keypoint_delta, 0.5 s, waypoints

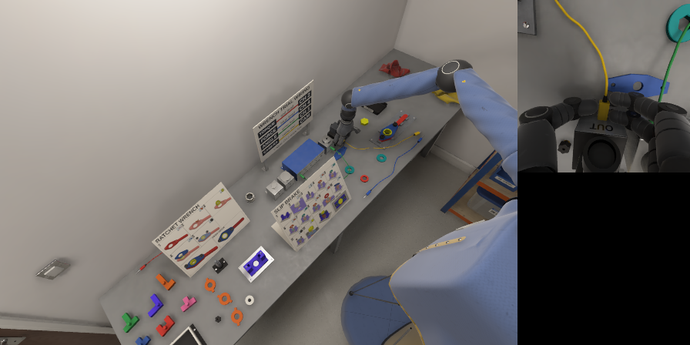R 305 1405 1035, 0 100 0, -68 0 -73, 16, tips 0 -20 159, 15 18 159, -15 19 160. Base. Camera 2245, -12 85 52, 99 14 0

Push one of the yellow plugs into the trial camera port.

R502494497506501506496501495t500497501i500505501m500506500 B499501500
